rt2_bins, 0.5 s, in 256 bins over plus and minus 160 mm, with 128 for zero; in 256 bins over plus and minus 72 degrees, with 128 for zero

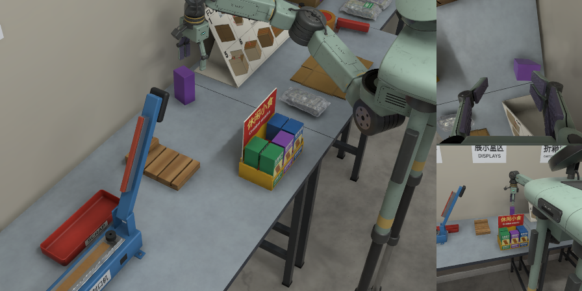R 845 17 993, 3 2 -100, 97 -26 2, 78. Base. Camera -65 1349 2098, 38 -63 -68, -85 -53 1

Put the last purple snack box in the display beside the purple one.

0 162 117 102 127 132 124 88 128 128 128
